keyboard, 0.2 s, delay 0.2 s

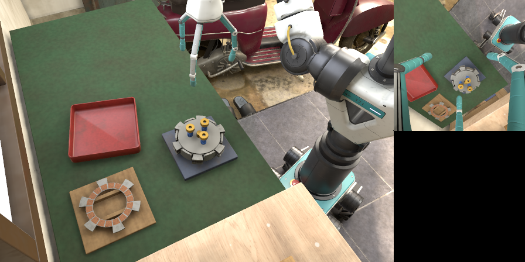R 24 560 636, 0 100 1, 68 1 -73, 145, tips 0 -78 200, 68 39 200, -68 39 200. Camera 787, 1 81 59, 100 -2 0

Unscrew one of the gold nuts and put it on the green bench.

> d1 f6 s31 x33 thumb 0 7 0 index -6 -4 0 middle 6 -4 0
